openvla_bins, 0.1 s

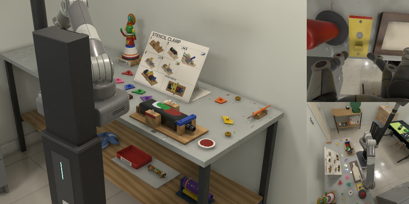R -485 -179 2327, 1 89 45, 70 31 -64, 56, tips 0 -41 176, 30 124 157, 0 38 178, -30 125 157. Base. Camera 950, -1 -89 -45

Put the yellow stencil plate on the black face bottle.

128 128 129 128 128 128 94 128 128 128 128 128 128 128 128 128 128 128 128 128 128 128
